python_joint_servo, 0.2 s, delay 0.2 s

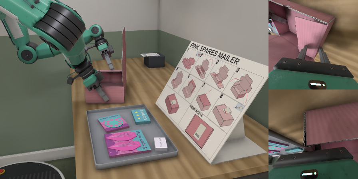R joints 59 32 -109 106 18 -76 112, 513 -144 27, 53 -14 -84, 25 97 0, 9. L joints 12 0 -8 97 31 -86 3, 581 89 87, 27 -52 -81, 23 85 -47, 43. Torso joints 787. Base. Camera 387 -1108 436, 24 90 -36, 97 -25 0
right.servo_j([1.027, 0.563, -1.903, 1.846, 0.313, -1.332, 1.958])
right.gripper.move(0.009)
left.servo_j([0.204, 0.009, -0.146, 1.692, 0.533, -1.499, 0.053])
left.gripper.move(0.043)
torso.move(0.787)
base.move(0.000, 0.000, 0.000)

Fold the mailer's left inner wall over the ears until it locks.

right.servo_j([1.018, 0.558, -1.916, 1.835, 0.276, -1.324, 1.965])
right.gripper.move(0.000)
left.servo_j([0.147, 0.017, -0.329, 1.750, 0.151, -1.363, 0.114])
base.move(0.000, 0.000, 0.001)
